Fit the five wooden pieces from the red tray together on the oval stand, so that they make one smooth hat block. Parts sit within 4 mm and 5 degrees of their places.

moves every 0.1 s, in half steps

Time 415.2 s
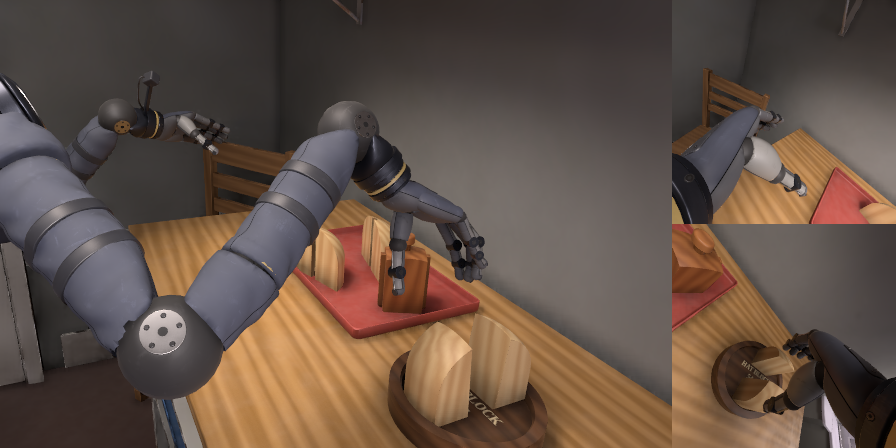C521 R534578418515595473590498544086t515496624i521598625m504597625r488598621l473597606e465573362 L435570561587548506499515401096t515512623i521394624m504394625r487393622l472396602e336608528

R496446586514504502500
R495458591514504502500
R494474597514504502500
R495486601516504501500
R495494601516504501500
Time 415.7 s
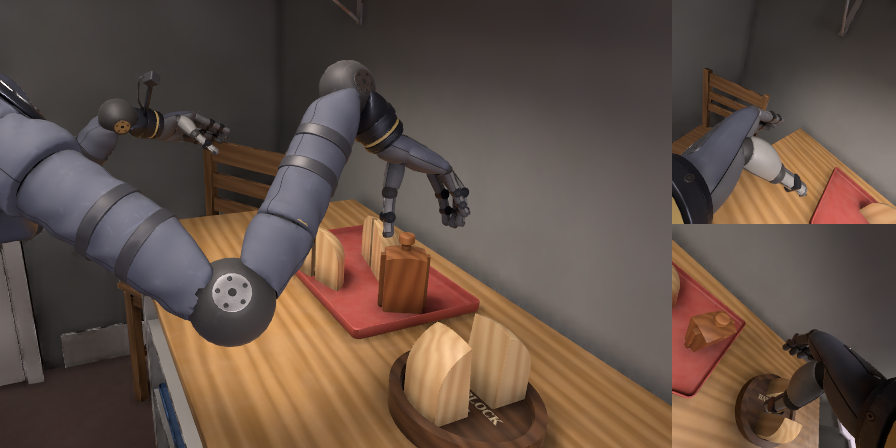C521 R532570444512598485592495540086t515496624i521598625m504597625r488598621l473597606e475573384 L435570561587548506499515401096t515512623i521394624m504394625r487393622l472396602e336608528

R495498601514504500500
R495500601514504500500
R495500601514504500500
R495500601514504500500
R493500602516504501500
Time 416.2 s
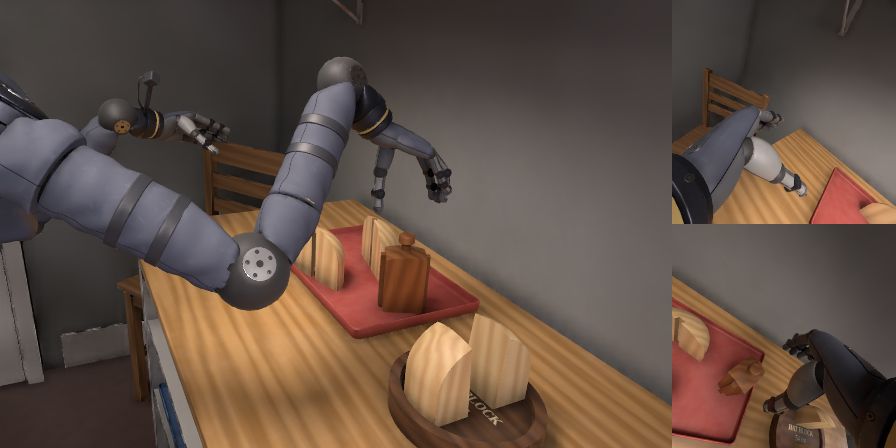C521 R531570471511599498593491535086t515496624i521598625m504597625r488598621l473597606e477574405 L435570561587548506499515401096t515512623i521394624m504394625r487393622l472396602e336608528

R494504599516504501500
R494508599514504500500
R494516599514504500500
R494526597514504500500
R495538594514504500500
